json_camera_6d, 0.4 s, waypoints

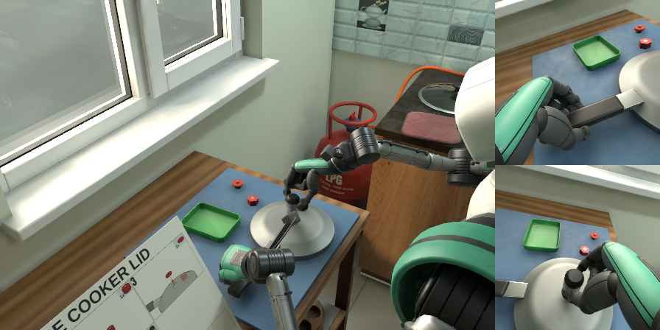R 114 86 1133, -32 89 32, -66 -45 61, 12, tips 15 29 124, 15 68 125, 6 44 65, -10 41 57, -21 40 52. L 5 233 1035, 22 55 81, 84 32 -44, 26, tips 15 -25 124, 20 -66 125, 4 -66 125, -13 -66 122, -28 -66 109. Base. Camera 819, -3 -83 -56
{"right": {"position": [0.114, 0.086, 1.133], "rotation": [-0.683, 0.016, -0.731, -0.658, -0.448, 0.605], "gripper": 0.012, "thumb": [0.015, 0.029, 0.124], "index": [0.015, 0.068, 0.125], "middle": [0.006, 0.044, 0.065], "ring": [-0.010, 0.041, 0.057], "little": [-0.021, 0.040, 0.052]}, "left": {"position": [0.005, 0.233, 1.035], "rotation": [0.499, -0.775, 0.388, 0.839, 0.320, -0.441], "gripper": 0.026, "thumb": [0.015, -0.025, 0.124], "index": [0.020, -0.066, 0.125], "middle": [0.004, -0.066, 0.125], "ring": [-0.013, -0.066, 0.122], "little": [-0.028, -0.066, 0.109]}, "base": [0.000, 0.000, 0.000]}

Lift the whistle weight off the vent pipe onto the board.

{"right": {"position": [0.110, 0.061, 1.126], "rotation": [-0.695, 0.018, -0.719, -0.646, -0.456, 0.612], "gripper": 0.000, "thumb": [0.018, 0.055, 0.114], "index": [0.019, 0.041, 0.115], "middle": [0.006, 0.045, 0.063], "ring": [-0.010, 0.042, 0.056], "little": [-0.021, 0.042, 0.051]}, "left": {"position": [0.005, 0.234, 1.035], "rotation": [0.497, -0.776, 0.390, 0.841, 0.318, -0.439], "gripper": 0.011, "thumb": [0.017, -0.057, 0.112], "index": [0.020, -0.049, 0.120], "middle": [0.005, -0.058, 0.123], "ring": [-0.012, -0.061, 0.120], "little": [-0.028, -0.063, 0.109]}, "base": [0.000, 0.000, 0.000]}
